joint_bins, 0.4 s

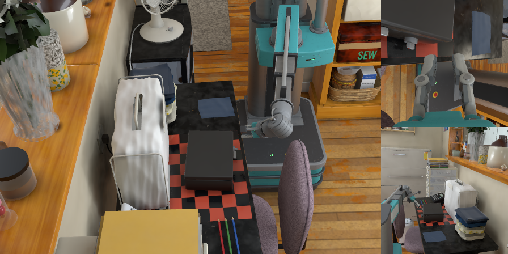R joints 10 106 130 -49 -114 -130, 655 -241 127, -51 -61 -61, -72 -7 69, 18. Torso joints 496. Camera 2024 -366 1431, -73 -4 -68, -1 100 -5

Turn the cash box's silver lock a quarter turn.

128 128 128 128 128 128 67 95
